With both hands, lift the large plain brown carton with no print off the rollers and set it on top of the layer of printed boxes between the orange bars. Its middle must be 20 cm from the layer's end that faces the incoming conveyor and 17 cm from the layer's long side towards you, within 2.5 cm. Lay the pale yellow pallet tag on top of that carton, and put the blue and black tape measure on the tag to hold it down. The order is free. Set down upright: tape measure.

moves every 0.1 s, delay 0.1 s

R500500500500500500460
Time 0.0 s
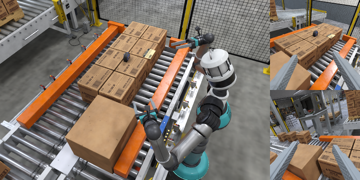C550 R558704514403510480485539591080e617766537 L505721414484531594596482523080e541764349

R499502505498501500460
R497505512496503501460
R495510521492504502500
R493514531488506502500
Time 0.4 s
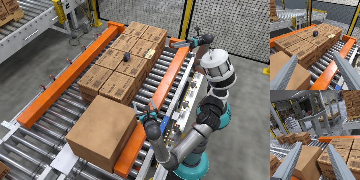C550 R557706519402507482487545589048e617770535 L505721414484531594596482523080e541764349

R491518538485508502500
R490519542484509503500
R490520542484510503500
R491520542484510502500e496519483
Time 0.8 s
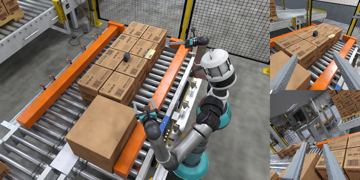C550 R553714536400500494495563577035e617781527 L505721414484531594596482523080e541764349

R491520543483509502500
R490520543483509503500
R491520543484510503500
R491520542484510503500
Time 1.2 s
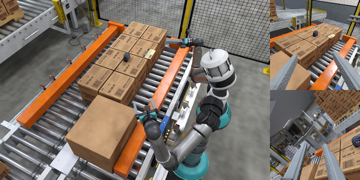C550 R550723555400495508501580559035e615787521 L505721414484531594596482523080e541764349

R491520542484509503500
R491520543484509502500
R492520543484510502500e489500495
R492521542484510503500e487499495
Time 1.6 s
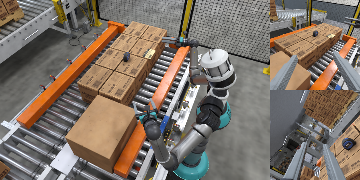C550 R546731574403495522503592538035e612788519 L505721414484531594596482523080e541764349

R491521542484509503500e488497497
R491521543483509503500
R491520541484509502500
R492519537485509502500
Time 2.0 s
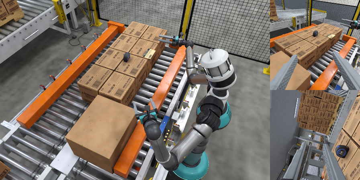C550 R543741592407497535502599514035e607786519 L505721414484531594596482523080e541764349

R494515531488508502500
R496511523491506501500
R498506513495503501500
R499502505
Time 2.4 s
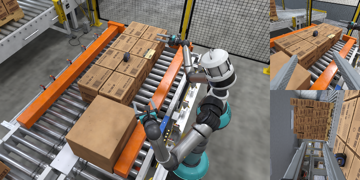C550 R541746603410500543500600500035e605783520 L505721414484531594596482523080e541764349

hold
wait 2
R500502500 L500502500
R500507500e498506499 L500506500e500506500
R500513500e498513499 L500512500e500512500
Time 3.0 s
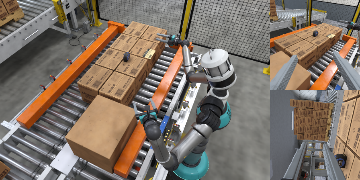C550 R541746603410500543500600500035e604784520 L505722414484531594596482523080e541765349

R500518500e499518500 L500518500e500518500
R500521500e500521499 L500522500e501522500
R500525500e501523499 L500526500e502525501
R500525500e501523499 L500525500e501525501
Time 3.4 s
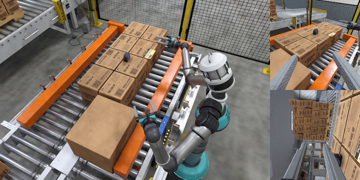C550 R541755603410500543500600500035e604793520 L505730414484531594596482523080e542774349

R500522500e500522500 L500522500e500522500
R500521500e500521500 L500521500e500520500
R500520500e500520500 L500521500e500520500
R500519500e500520500 L500519500e500519500
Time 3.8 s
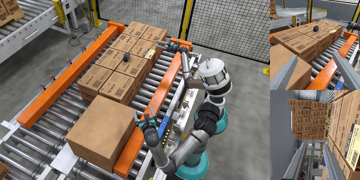C550 R541765603410500543500600500035e604802520 L505740414484531594596482523080e542784349

R500520500e500520500 L500519500e500519500
R500520500e500520500 L500520500e500520500
R500521500e500521500 L500521500e500521500
R500520500e500521500 L500520500e500520500
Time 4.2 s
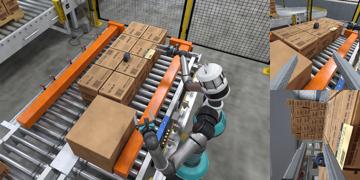C550 R541774603410500543500600500035e604811520 L505749414484531594596482523080e542793349

R500520500e500521500 L500520500e500520500
R500520500e500520500 L500520500e500520500
R500519500e500520500 L500520500e500519500
R500519500e500520500 L500519500e500519500
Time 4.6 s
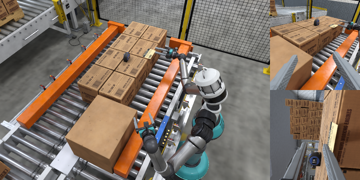C550 R541782603410500543500600500035e604819520 L505758414484531594596482523080e542801349

R500517500e499519501 L500517500e499517499
R500513500e499516502 L500512500e498513498
Re499509502 L500506500
hold
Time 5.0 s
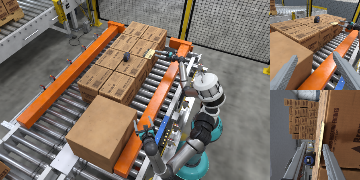C550 R541789603410500543500600500035e604826520 L505764414484531594596482523080e541807349

hold
L500501500
R500502500
hold
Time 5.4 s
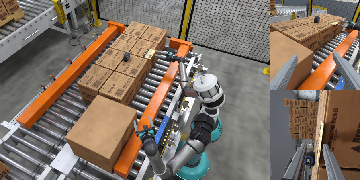C550 R541789603410500543500600500035e604826520 L505764414484531594596482523080e541807349

R497504500
R491507499
R486509500
R484508502
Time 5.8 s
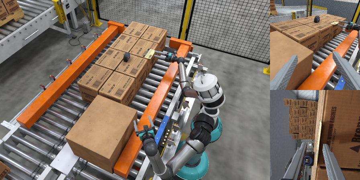C550 R538791603410500543500600500035e603826519 L505764414484531594596482523080e541807349

R484506503
R487503504
R492501503
R495501502500500499465
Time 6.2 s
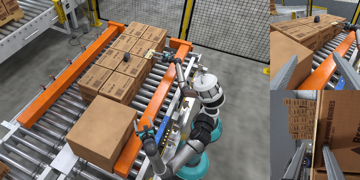C550 R533792604410500543500600500035e601825520 L505764414484531594596482523080e541807349

hold
hold
hold
hold
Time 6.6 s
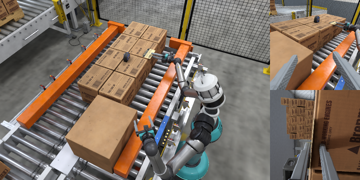C550 R533794604410502543501600499012e601825520 L505764414484531594596482523080e541807349

hold
hold
R496497501
R497491500
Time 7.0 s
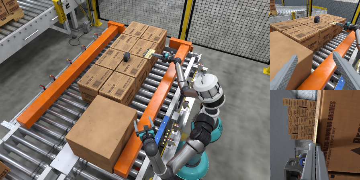C550 R533792604410500543500600500000e601824520 L505764414484531594596482523080e541807349

R499480498
R501471494
R503474493500500501500
R504483494
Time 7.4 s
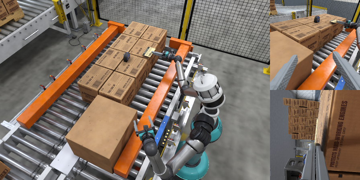C550 R533783602410500543500600500000e600822522 L505764414484531594596482523080e541807349

R503491497
Re497498499
hold
hold
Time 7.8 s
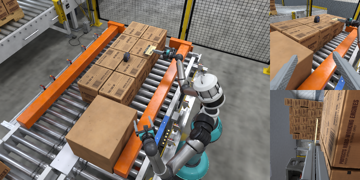C550 R534780601410500543500600500000e599821522 L505764414484531594596482523080e541807349

R496493497500499499500 L496503493500499500460
R491484492500499497500 L491505484500497501460
R484473486499498496500 L485509472501495502460
R478468480499497494500 L481511464501493503460
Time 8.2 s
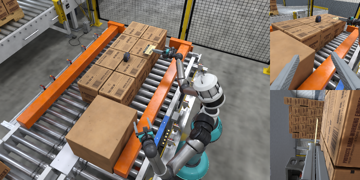C550 R532776599409503542503600500000e597817524 L502766410481531593595482526063e543809348

R473471472499496493500 L477514458501492503460
R469478464498496493500 L475514455501492503460e514504489
R466488458498496493500e478488490 L474515454501492503460e513501488
R467494456499496493500e484494490 L475514454501491503500
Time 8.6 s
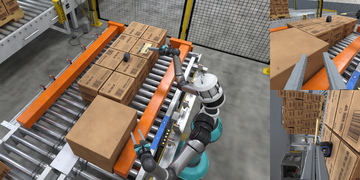C550 R519764586408513537512599497000e589809523 L492772392469528591592486536027e548811345

R467498456499496494500e495495499 L475514455501491503500
R467499456498496494500e497494501 L475514455501491503500
R467500455498496493500e495490501 L474515455501491503500
R467499454499495493500e493487501 L471516457501491503500
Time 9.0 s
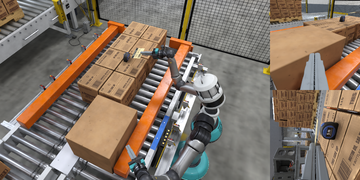C550 R504763567408522532522597496000e586806522 L481778372456524587588489547000e550810343

R470499455499496494500e494484503 L466517464501490503500
R472500453498496494500e491483500 L460519472501489503500
R473500451498496493500e489481498 L454521482501489504500
R475500449499495493500e487479496 L451523493501489504500
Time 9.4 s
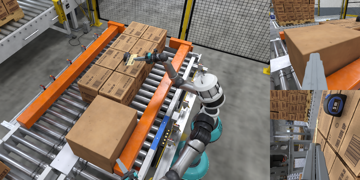C550 R491763547409532526532595495000e582799522 L466786358444520580581492559000e547807343

R478500450499495493500e485479492 L451522505501489503500
R480500449498496493500e485480489 L452520513501490503500
R481501447498496494500e483480486 L454519516501491503500
R484501446499496494500e485480486 L459517515501492503500
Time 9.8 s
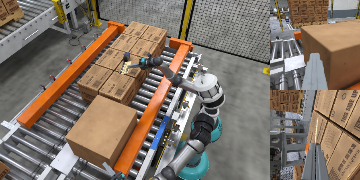C550 R481763525411542520542591495000e575790518 L445796360432516572572495569000e541807350

R487501446499496493500e486479485 L470512512501494502500
R489501445498496493500e482481477 L480508509501496501500
R491501444498496493500e483481475 L489503505
R493500444499495493500e486478477
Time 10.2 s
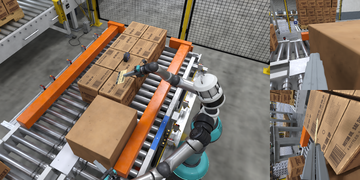C550 R474764502415551514551586496000e568781509 L434801365427514567567496574000e537807355

R495500446499496494500e487480475 L500499500500499500500e500500500
R497500445498496494500 Le502504500
R499499443498496493500
R501500443499496493500e491476469
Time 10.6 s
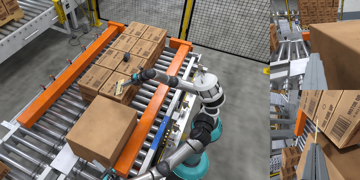C550 R472764478420559508559581497000e562774497 L434801365426514566566496575000e537807355

R503499444499496494500e495474473
R505499446498496494500e496475471
R505504450498497494500e498481472
R504509456499497495500e499487476
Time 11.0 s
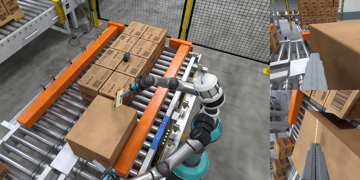C550 R473764454426567502567575499000e561763484 L434801365426514566566496575000e537807355

R503514466e499496484
R502517475e499501492
R502518482e498505496
R501514488500500499540
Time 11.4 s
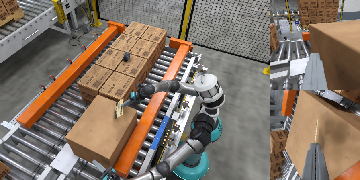C550 R473771441428569501569572500000e560763480 L434801365426514566566496575000e537807355

R500508493499499499540
R500503498500499500540
R500500501500500500540
R500500500500500500532
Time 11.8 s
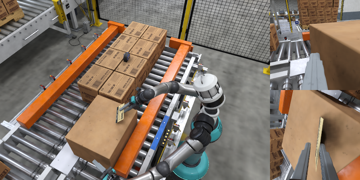C550 R474774438428570500570572500028e560764479 L434801365426514566566496575000e537807355

hold
hold
hold
hold
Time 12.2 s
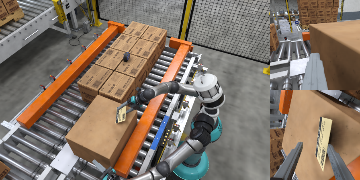C550 R473774438428570500570572500056e560764479 L434801365426514566566496575000e537807355

hold
R509498501
R518496503501500500524
R523491514504499501500
R524488527508498501500
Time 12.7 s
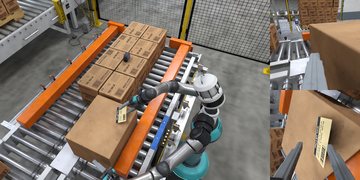C550 R479772439428569500569572501065e560765484 L434801365426514566566496575000e537807355

R519486541512497501500
R514486550515496501500
R510490555517495502500
R507494556517495502500
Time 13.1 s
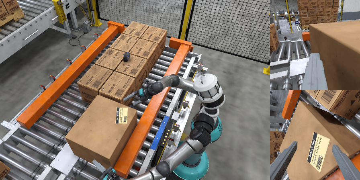C550 R487767457426567510567572518080e565763500 L434801365426514566566496575000e537807355

R504500556517496502500
R502503556517496502500
R501504556516496502500
R500503556516496502500
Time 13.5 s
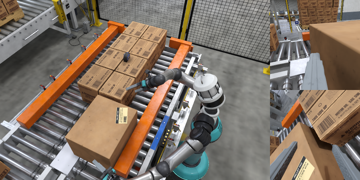C550 R489767481423560521563566540080e573765515 L434801365426514566566496575000e537807355

R500503555516496502500
R501504556516496502500
R501504556516496502500
R501503555516496502500
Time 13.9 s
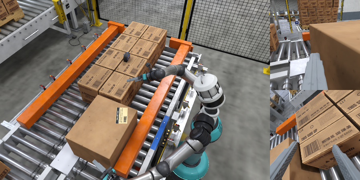C550 R490768506420552530559556559080e584769528 L434801365426514566566496575000e537807355

R501504555516495502500
R501503555516495502500
R501503555516496502500
R501503555516496503500e527506516
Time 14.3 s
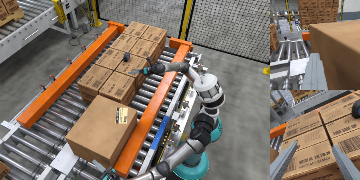C550 R491769529417542536553540574080e596773537 L434801365426514566566496575000e537807355

R501504555516496502500
R501502556516496502500
R501503554516496503500
R501503555516496503500
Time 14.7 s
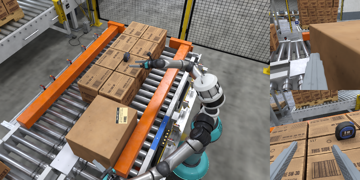C550 R491771553414531540548522585080e606776541 L434801365426514566566496575000e537807355

R501503552515496502500
R501503545514496502500
R501502534511497502500e507500503
R501501523507498501500
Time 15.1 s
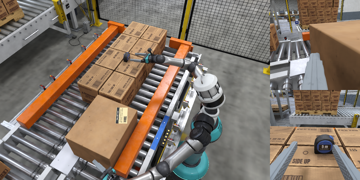C550 R492772574411520541542504591080e611778543 L434801365426514566566496575000e537807355

R501499512504499501500
hold
hold
hold
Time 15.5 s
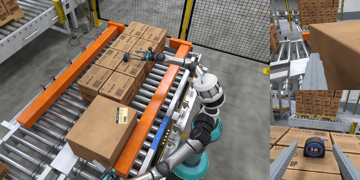C550 R493772579410517540541500591080e611777543 L434801365426514566566496575000e537807355

hold
hold
R496506501
R493514503
R489522506
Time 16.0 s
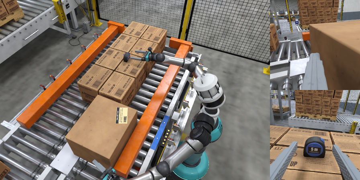C550 R491775579410517540541500591080e610779543 L434801365426514566566496575000e537807355

R485525508
R480520509
R477514509
R476508509500500500500
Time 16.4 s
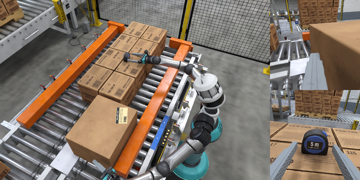C550 R483784583410517540541500591080e601781539 L434801365426514566566496575000e537807355

R477505509
R481503508
R486501507
R492501504
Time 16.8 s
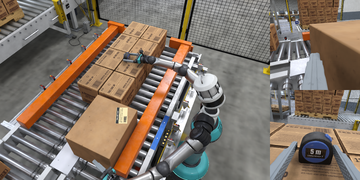C550 R475785587410517540541500591080e589778533 L434801365426514566566496575000e537807355

hold
hold
R500500501500500500460
R500500500500500500460
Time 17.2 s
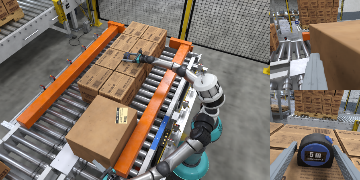C550 R474785587410517540541500591075e588778531 L434801365426514566566496575000e537807355

R500500500500500500460
R500500500500500500490
R500499500500500500490
R500493500500500500490
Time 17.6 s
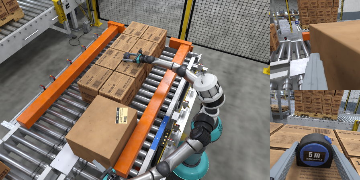C550 R474785587410517540541500591072e588778531 L434801365426514566566496575000e537807355

R500484499
R502473494
R505469490e510482508
R506474491
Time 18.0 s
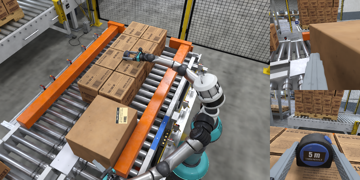C550 R475776585410517540541500591072e590773533 L434801365426514566566496575000e537807355

R504482492
hold
R500496498
R500499500
